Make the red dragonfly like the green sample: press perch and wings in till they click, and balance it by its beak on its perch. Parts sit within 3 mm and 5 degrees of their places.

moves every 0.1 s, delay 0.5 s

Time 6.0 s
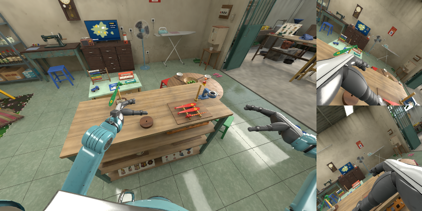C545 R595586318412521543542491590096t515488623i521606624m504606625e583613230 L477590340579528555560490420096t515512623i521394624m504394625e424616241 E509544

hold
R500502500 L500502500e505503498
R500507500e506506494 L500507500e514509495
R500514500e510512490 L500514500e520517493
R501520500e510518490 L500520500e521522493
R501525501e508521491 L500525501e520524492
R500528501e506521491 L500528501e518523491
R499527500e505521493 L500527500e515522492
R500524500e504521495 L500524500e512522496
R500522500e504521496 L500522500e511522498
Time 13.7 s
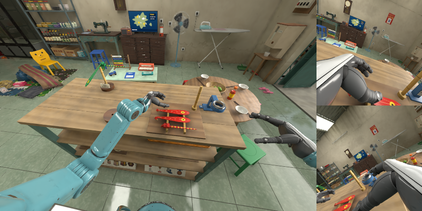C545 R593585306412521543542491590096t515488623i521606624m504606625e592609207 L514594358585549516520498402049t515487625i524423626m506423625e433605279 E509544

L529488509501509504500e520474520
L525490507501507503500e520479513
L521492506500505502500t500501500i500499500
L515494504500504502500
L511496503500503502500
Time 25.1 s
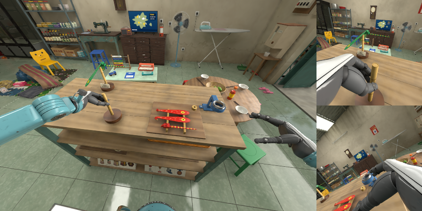C545 R593585306412521543542491590096t515488623i521606624m504606625e592609207 L433593351559571538554500416008t516468624i525445626m506443625e370563257 E509544

Lt500501500i500499500m500499500
Lt500502500i500498500m500498500
Lt500502500i500498500m500497500
Lt500505500i500493500m500493500
Lt500509500i500486500m500489501
Lt500506500i499488499m500491500
Lt500502500i499493499
hold
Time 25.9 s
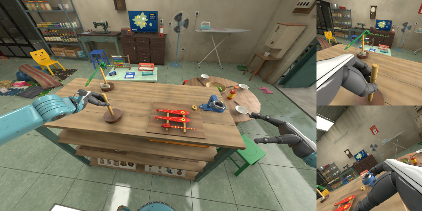C545 R593585306412521543542491590096t515488623i521606624m504606625e592609207 L433593351559571538554500416013t515470624i524443626m506442625e370563257 E509544

Lm501499500
hold
hold
L500499500
L500497500
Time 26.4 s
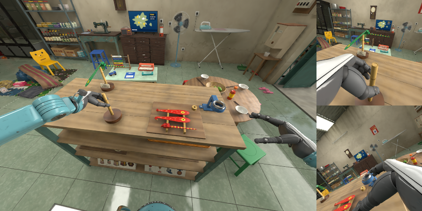C545 R593585306412521543542491590096t515488623i521606624m504606625e592609207 L433593351559571538554500416031t515477624i524430625m506430625e370563257 E509544

L500492500e498491502
L500485500
L500477500
L500469500
L501466499
L502469498499500500500
L504475496
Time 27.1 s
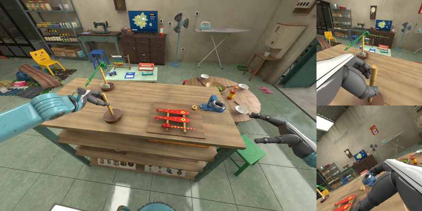C545 R593585306412521543542491590096t515488623i521606624m504606625e592609207 L433590351559571538554500416031t515476624i524430625m507430625e369560258 E509544

L507482494
L509489491
L509497491
L507501493
L504502496
